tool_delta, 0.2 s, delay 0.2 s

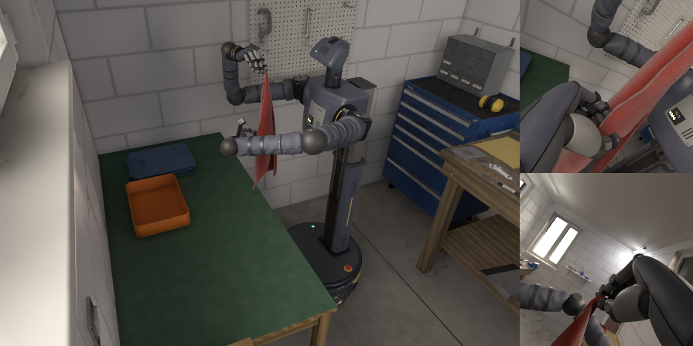R 18 513 1432, 51 57 -64, 31 -82 -48, 0, tips 15 42 124, 22 52 126, 4 44 124, -13 47 122, -27 49 109. L 2 781 1374, 80 37 47, 51 0 -86, 22, tips 15 -28 125, 21 -66 125, 4 -65 126, -12 -66 122, -27 -69 109. Base. Camera 1333, 0 58 82, 100 -1 0

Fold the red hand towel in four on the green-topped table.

R500500500t504531484i497479491m501494496r500501500l500500500 L501499503500500500486t500493500i500507500m500509500r500507500l500507500 B500500500
